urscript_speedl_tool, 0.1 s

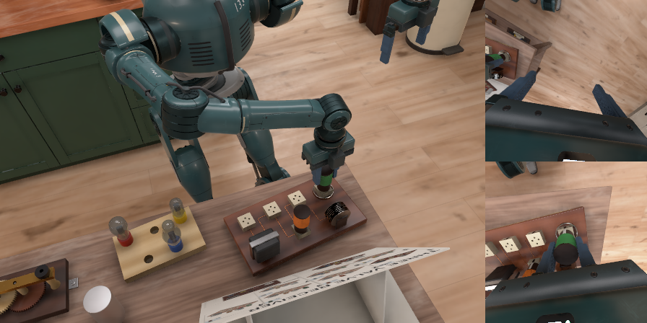R 141 795 625, 0 100 0, 91 0 43, 36. L 338 590 838, 0 100 0, 83 0 55, 110. Base. Camera 884, -6 76 65, 100 7 0

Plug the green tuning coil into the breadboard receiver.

speedl(in_tool([0.000, 0.000, 0.034, 0.00, 0.00, 0.00]), a=5) # right
rq_move(255) # right
speedl(in_tool([0.000, 0.000, 0.000, 0.00, 0.00, 0.00]), a=5) # left
rq_move(0) # left
set_base([0.000, 0.000, 0.00])
